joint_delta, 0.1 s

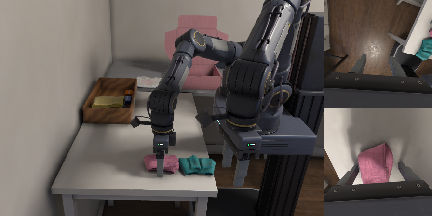R joints -43 88 23 46 -40 69 72, 411 286 784, -1 0 -100, -6 -100 0, 103. L joints 15 9 -46 97 -4 59 -49, 256 559 957, 0 0 -100, 16 -99 1, 59. Torso joints 481. Base. Camera 440 1113 1371, -3 -91 -42, -100 2 3

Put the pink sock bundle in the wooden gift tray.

R498503501493501504499497 B500500500
